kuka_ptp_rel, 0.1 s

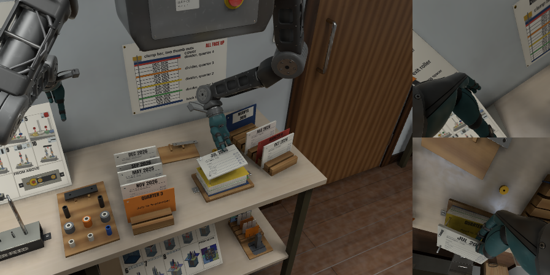R joints -1 20 -46 73 43 -98 49, 94 -143 105, -98 15 -10, 6 -23 -97, 1, tips 14 38 124, 23 53 125, 6 55 125, -10 43 56. L joints -54 35 13 134 18 -45 22, 284 348 295, 0 0 -100, -100 0 0, 96, tips 15 12 123, 21 -106 124, 4 -106 125, -13 -107 122. Torso joints 681. Base. Camera -777 295 915, 73 -31 -61, -39 -92 0

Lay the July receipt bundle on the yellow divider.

R: PTP_REL {A1 0.47, A2 -0.58, A3 -0.13, A4 -1.64, A5 -0.15, A6 0.69, A7 -0.61}
R: GRIP(0.0)
R: SET_thumb({thumb_x -1.3, thumb_y -7.1, thumb_z 2.0})
R: SET_index({index_x 1.0, index_y 4.9, index_z 1.0})
R: SET_middle({middle_x 0.2, middle_y 3.3, middle_z 1.1})
